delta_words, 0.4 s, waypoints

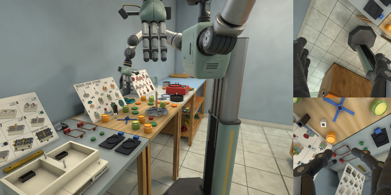R -169 220 1054, -24 96 -16, 52 -1 -85, 35, tips 0 -28 145, 23 97 134, 0 26 147, -23 97 134. L 19 6 503, 0 100 0, -4 0 100, 126, tips 0 76 145, 23 -74 147, 0 -74 147, -23 -74 147. Base. Camera 466, -1 27 96, 100 2 0

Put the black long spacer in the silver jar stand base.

R left 69 down 84 away 92 tipnear 5 ccw 14 tipleft 7t500500500i500505495m500500500r500505495 L away 1 tipaway 0 B500500500
